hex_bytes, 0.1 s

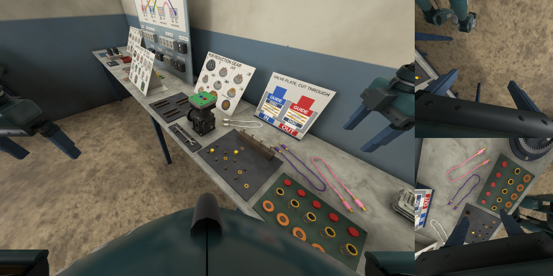R 371 238 240, -1 100 0, -15 0 -99, 66. L -357 243 190, 0 100 0, -100 0 0, 110. Base. Head 0 46. Camera 1322, 0 72 70, 100 0 0

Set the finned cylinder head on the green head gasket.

92D80C8358027F98A808D80080080080080080000F800800800800800
